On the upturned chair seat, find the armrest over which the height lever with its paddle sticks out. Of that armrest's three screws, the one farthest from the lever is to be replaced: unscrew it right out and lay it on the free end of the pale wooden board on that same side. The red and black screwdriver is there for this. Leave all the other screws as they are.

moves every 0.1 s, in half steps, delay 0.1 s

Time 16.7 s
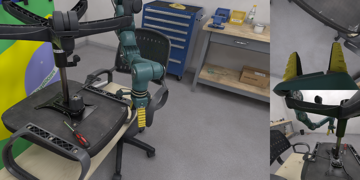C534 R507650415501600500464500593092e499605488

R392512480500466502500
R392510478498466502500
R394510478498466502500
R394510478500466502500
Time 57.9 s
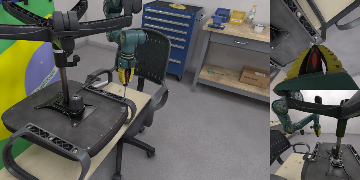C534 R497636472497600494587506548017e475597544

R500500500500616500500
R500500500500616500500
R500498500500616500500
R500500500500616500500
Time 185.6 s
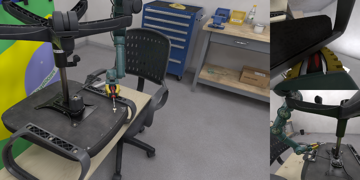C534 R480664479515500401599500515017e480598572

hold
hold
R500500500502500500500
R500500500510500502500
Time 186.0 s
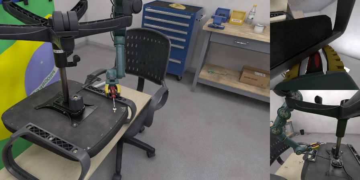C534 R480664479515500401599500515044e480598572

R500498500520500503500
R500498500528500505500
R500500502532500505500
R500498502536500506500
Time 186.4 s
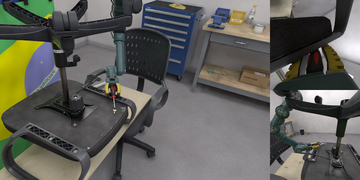C534 R480663479515514402599500515044e480593577

R500498502538500504500
R500500502540500505500
R502500500541500507500
R502500500541500507500
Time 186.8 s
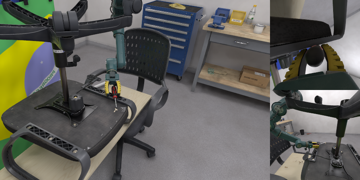C534 R480663479514541410599500515044e478585583

R500500502543500507500
R497500504545500508500
R495500503545502508500
R499498504546500506500
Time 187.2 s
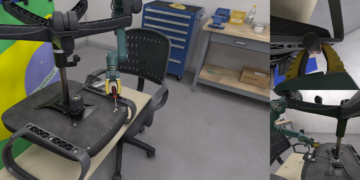C534 R480663480510572431599500515044e479584583

R502496502544500505500
R502496502544500505500
R500496502543500507500
R500494502541500507500
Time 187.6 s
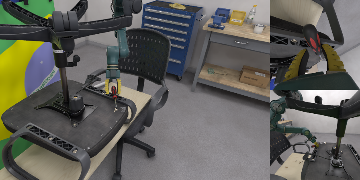C534 R480662480507589454599500515044e481589578

R500494502540500505500
R502490502538500504500
R500490502534498506500
R500488502532498505500
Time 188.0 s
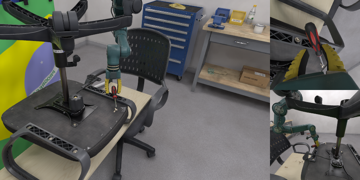C534 R480659481502599484599500515044e483599564

R502488500528500503500
R500492498516500503500
R500498500506500501500
hold
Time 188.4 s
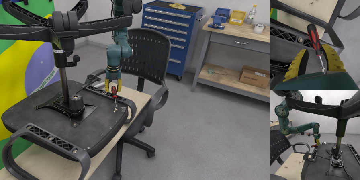C534 R480657481500600499599500515044e484603556

hold
R500502498
hold
R502502488502500500497
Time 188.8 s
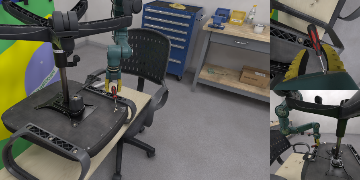C534 R480657481500600500599500515044e484603556

R505502468506500501500
R512500441510498502495
R516500417514498502500
R518502404516498503497
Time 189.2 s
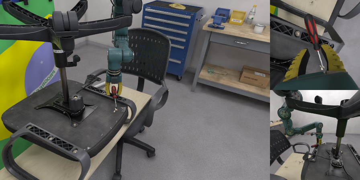C534 R482658470499600507599500516039e486609540

R519502400516498503500
R517502410514500502497
R515504423512500502500
R511514449510498502500
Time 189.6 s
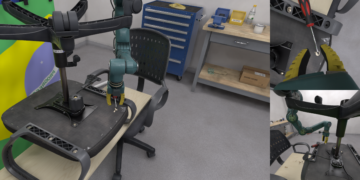C534 R486659450497598519599500517036e490611513

R506528479
R500534498
R499532508
R499526504
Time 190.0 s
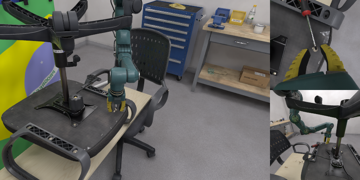C534 R486665447496598521598500517036e491612510

R499524506
R499516504
R500506502
hold
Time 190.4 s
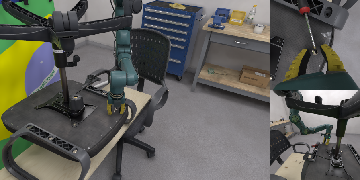C534 R486669448496598520598500517036e491612511

hold
R500500500500500500477
hold
hold
hold
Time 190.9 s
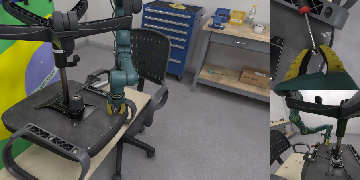C534 R486669448496598520598500517023e491612511

hold
hold
R500500500500500500486
hold
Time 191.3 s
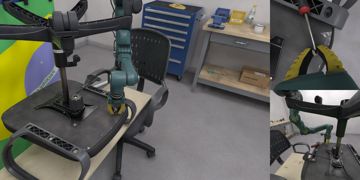C534 R486669448496598520598500517011e491612511

hold
R500500498
R501500496
R501500494
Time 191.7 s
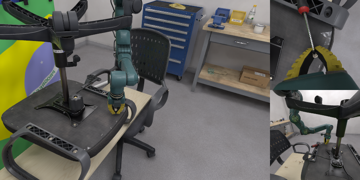C534 R486669448496598520598500517000e491612511

R502500490
R502498486
R503498482
R503500482
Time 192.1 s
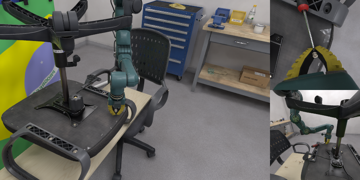C534 R487669445496598521598500517000e491612508

R503496482
R505492483
R509486483494500499500
R514476486488500498500
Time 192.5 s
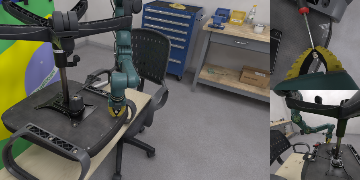C534 R488667441497598519598500517000e492611505

R520468489482500497500
R525460486478500496500
R522464488480500497500
R518472491485500495500
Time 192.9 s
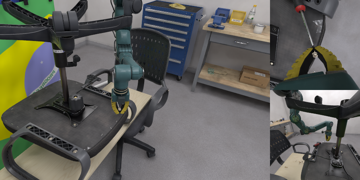C534 R492660438498600506598501517000e492611509

R511484496490500496500
R505492497
hold
hold
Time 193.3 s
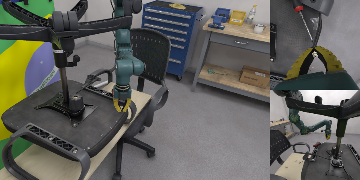C534 R494657437500600500598500517000e492611511

hold
R518502515500490500500
R541502533500478500500
R562504551500468500500
R575504559500462500500
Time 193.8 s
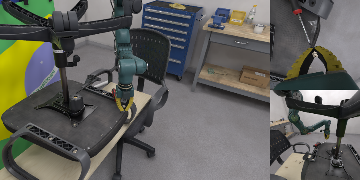C534 R501657442500600500596500528000e491611517

R582504565502456500500
R586504567502454498500
R586504567502452498500
R584504569502450498500
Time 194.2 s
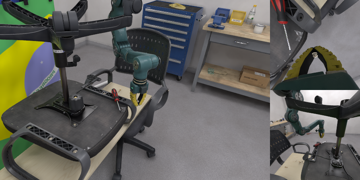C534 R519658456499600499581501558000e487611524

R579504572502452498500
R575504575502452498500
R568504578502452498500
R563504582502454498500
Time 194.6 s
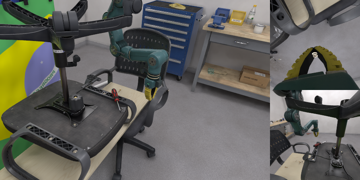C534 R536659473499600499554501584000e483611525

R554504586502454498500
R550504591502454498500
R543504594502454498500
R538504598502452498500
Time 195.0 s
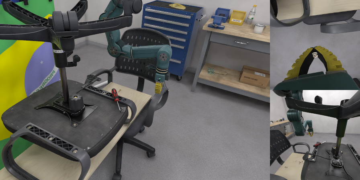C534 R546659490499600499526501596000e480611523

R529504602502452498500
R521506603502454498500
R514510598502456498500
R507516592504458499500
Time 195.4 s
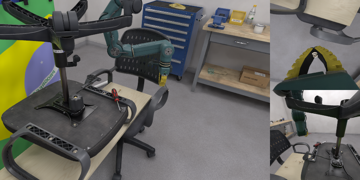C534 R553660512500600499491501600000e479611520

R498520587505462497500
R489526579503464494500
R480530572505466495500
R473536564507466493500
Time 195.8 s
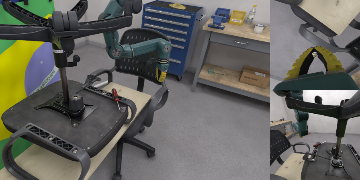C534 R552665533503600500459501591000e477611515

R462542558507466493500
R453546553508466491500
R448550546508466491500
R442554541510464491500
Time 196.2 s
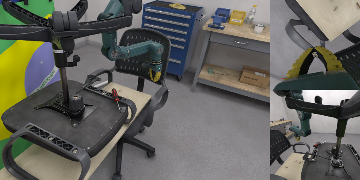C534 R543675545508599506437501577000e472610506

R441556539512462492500
R439556538513462492500
R443558537516464490500
R449562536518464491500
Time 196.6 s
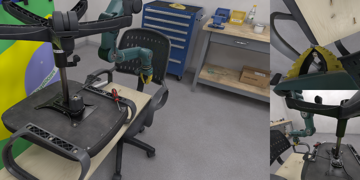C534 R530687554512598516418501557000e472608494

R458566535522468491500
R463568536526472490500
R468570533528476489500
R474572532530480489500
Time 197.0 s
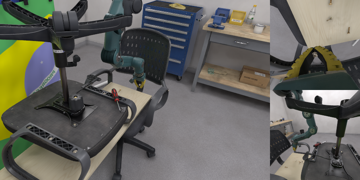C534 R522700561513594531408500538000e476608490

R479574531534482490500
R481572529534486491500
R482564521525490494500
R487554516517492497500
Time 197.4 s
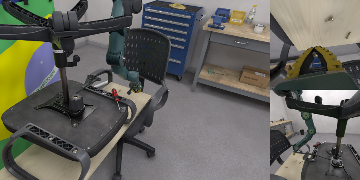C534 R517718568514582556403500525000e483614496

R492546509511496498500
R497542504
R500532500
R500520500
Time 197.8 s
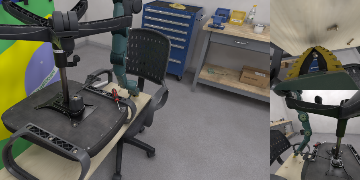C534 R516727570514577562402500522000e486616505

R498512498
hold
hold
hold
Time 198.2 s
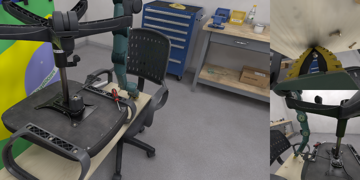C534 R515730570514578562402500522000e487617509

R502500500500500500510
R502500500500500500506
R500500500
hold
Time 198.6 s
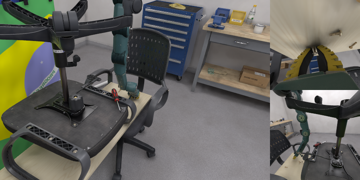C534 R516730570514578562402500522014e487617509

R500500500500500500506
hold
hold
hold
